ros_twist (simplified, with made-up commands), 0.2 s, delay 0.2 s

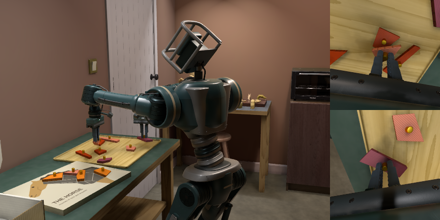R 459 -16 73, 0 1 -100, 80 60 0, 12. L 562 233 84, 0 0 -100, -47 88 0, 11. Base. Camera -1110 1218 616, 73 -65 -20, -67 -75 -2

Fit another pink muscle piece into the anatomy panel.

right_twist: {linear: {x: -0.062, y: -0.093, z: 0.035}, angular: {x: 0.02, y: -0.02, z: 0.34}}
right_gripper: {position: 0.000}
left_twist: {linear: {x: -0.189, y: -0.104, z: 0.031}, angular: {x: 0.00, y: 0.01, z: 0.68}}
left_gripper: {position: 0.000}
cmd_vel: {linear: {x: 0.000, y: 0.000}, angular: {z: 0.00}}
